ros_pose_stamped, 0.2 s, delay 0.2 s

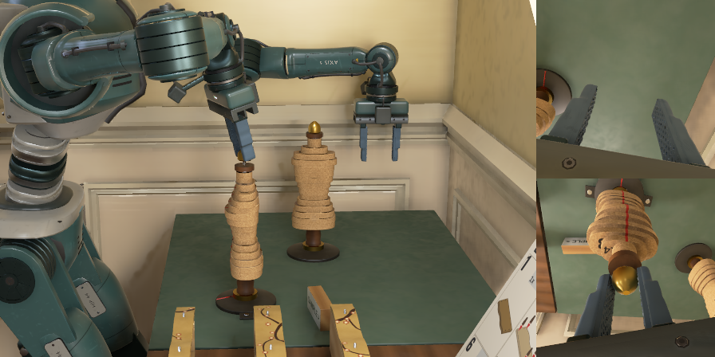R 345 -144 282, 23 9 -97, -38 93 0, 24. L 639 211 181, 0 0 -100, 100 -3 0, 55. Base. Camera 330 -1601 644, 4 96 -27, 100 -4 0
right_pose: {position: {x: 0.3451, y: -0.1441, z: 0.2822}, orientation: {x: -0.191, y: 0.974, z: 0.023, w: 0.124}}
right_gripper: {position: 0.0238}
left_pose: {position: {x: 0.6390, y: 0.2106, z: 0.1811}, orientation: {x: -0.717, y: -0.697, z: 0.001, w: 0.000}}
left_gripper: {position: 0.0554}
base: {forward: 0.0000, left: 0.0000, turn_left: 0.000}

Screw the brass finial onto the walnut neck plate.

right_pose: {position: {x: 0.3441, y: -0.1422, z: 0.2872}, orientation: {x: -0.195, y: 0.972, z: 0.027, w: 0.129}}
right_gripper: {position: 0.0193}
left_pose: {position: {x: 0.6388, y: 0.2107, z: 0.1810}, orientation: {x: -0.717, y: -0.697, z: 0.002, w: 0.001}}
base: {forward: -0.0002, left: 0.0000, turn_left: 0.000}
